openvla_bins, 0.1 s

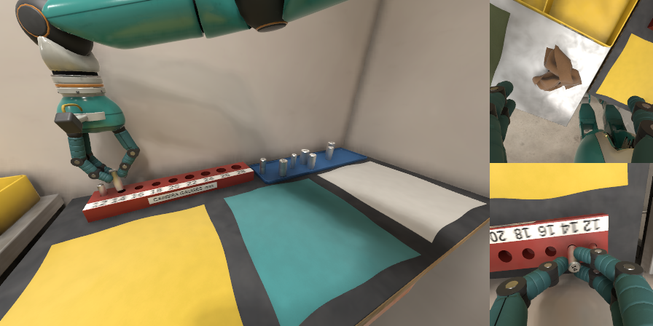R -269 18 338, -1 89 45, -93 16 -34, 4, tips 0 -11 145, 12 11 147, -12 9 147. L -384 -45 -57, 1 91 42, 70 -31 65, 126, tips 0 75 145, 12 -74 147, -12 -74 147. Base. Head -46 25. Camera 1077, 0 -91 -42

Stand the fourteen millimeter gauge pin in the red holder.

129 129 129 131 127 130 4 128 128 129 128 129 128 128 128 128 128 128 128 128 128 128 255 128 128 128 128 128 128 128 128 128 128 128 128 128 128
